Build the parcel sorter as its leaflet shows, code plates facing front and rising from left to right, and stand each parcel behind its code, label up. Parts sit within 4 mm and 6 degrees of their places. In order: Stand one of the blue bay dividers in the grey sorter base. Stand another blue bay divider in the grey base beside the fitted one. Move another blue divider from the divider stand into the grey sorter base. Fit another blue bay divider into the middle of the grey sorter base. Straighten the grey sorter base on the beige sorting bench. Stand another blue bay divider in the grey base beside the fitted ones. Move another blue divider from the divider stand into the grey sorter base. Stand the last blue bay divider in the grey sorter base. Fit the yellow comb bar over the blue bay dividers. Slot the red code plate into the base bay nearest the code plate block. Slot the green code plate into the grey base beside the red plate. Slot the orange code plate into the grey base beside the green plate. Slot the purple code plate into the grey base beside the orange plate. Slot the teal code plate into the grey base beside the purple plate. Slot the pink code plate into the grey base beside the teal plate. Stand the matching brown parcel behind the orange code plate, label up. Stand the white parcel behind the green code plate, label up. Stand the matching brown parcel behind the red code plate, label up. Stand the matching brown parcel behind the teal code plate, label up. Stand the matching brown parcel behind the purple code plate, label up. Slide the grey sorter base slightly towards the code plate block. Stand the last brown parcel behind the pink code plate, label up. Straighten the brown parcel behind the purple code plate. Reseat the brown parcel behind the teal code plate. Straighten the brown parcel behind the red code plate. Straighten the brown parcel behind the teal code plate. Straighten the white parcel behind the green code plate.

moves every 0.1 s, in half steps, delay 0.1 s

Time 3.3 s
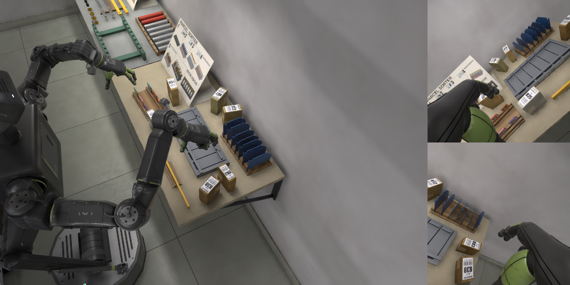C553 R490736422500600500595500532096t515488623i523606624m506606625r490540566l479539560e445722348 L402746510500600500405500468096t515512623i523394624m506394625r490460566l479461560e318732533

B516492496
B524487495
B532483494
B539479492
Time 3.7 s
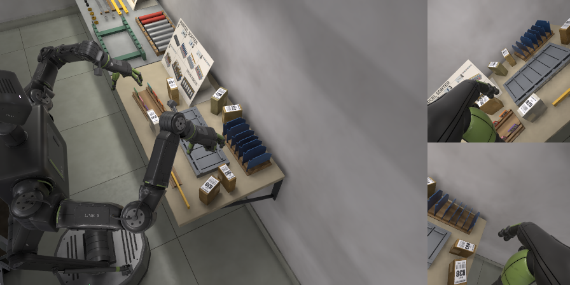C553 R501736418501600500595500531096t515488623i523606624m506606625r490540566l479539560e456722344 L414746507500600500405500469096t515512623i523394624m506394625r490460566l479461560e331732532

B545476490
B549474489
B552473489
B553472489
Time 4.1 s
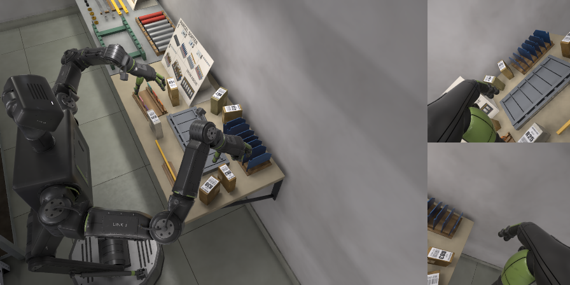C553 R529736407500600500596500527096t515488623i523606624m506606625r490540566l479539560e478722337 L446746500500600500404500473096t515512623i523394624m506394625r490460566l479461560e359732528

B554472489
B553472488
B551473489
B547475490
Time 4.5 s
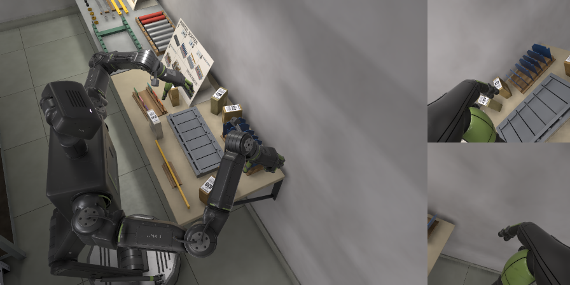C553 R553736397500600500597500524096t515488623i523606624m506606625r490540566l479539560e501722327 L472746493500600500403500476096t515512623i523394624m506394625r490460566l479461560e390732523

B542478491
B537481492
B530484494
B522488495
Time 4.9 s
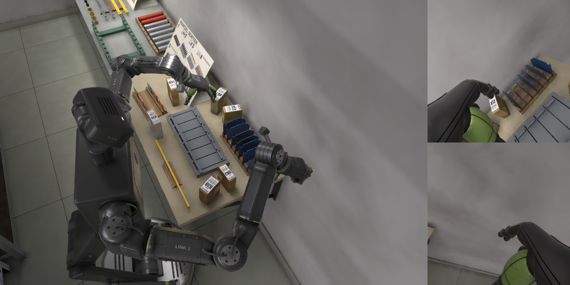C553 R573736388500600500598500522096t515488623i523606624m506606625r490540566l479539560e518722320 L495746485500600500402500478096t515512623i523394624m506394625r490460566l479461560e411731518

B514493497
B506497499
hold
hold
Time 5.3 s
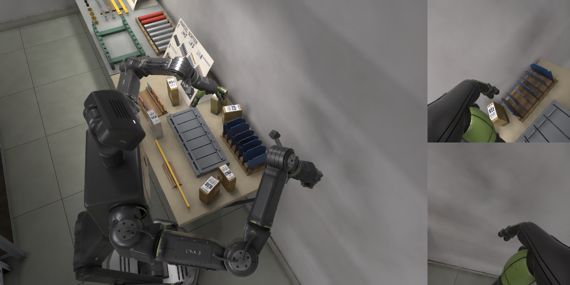C553 R574736387500600500598500521096t515488623i523606624m506606625r490540566l479539560e522722318 L497746485500600500402500479096t515512623i523394624m506394625r490460566l479461560e415731517

hold
hold
hold
hold
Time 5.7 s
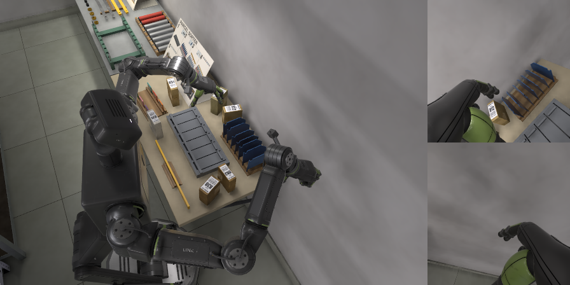C553 R575736387500600500598500521096t515488623i523606624m506606625r490540566l479539560e522722319 L497746485500600500402500479096t515512623i523394624m506394625r490460566l479461560e416732517

hold
hold
hold
L505506503500490500500t500496501i500506501m500505500
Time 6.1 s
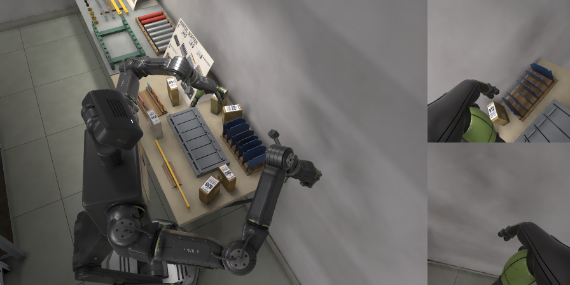C553 R575736387500600500598500521096t515488623i523606624m506606625r490540566l479539560e522722319 L497746485500600500402500479096t515512623i523394624m506394625r490460566l479461560e416732517

L512516507498478501500t500488501i500515501m500512500
L518524511498468499500i501514501m500512500
L521528515498460499500t500487500i501511500m500512500
L524532518498454499500t500488500i500511500m500512500
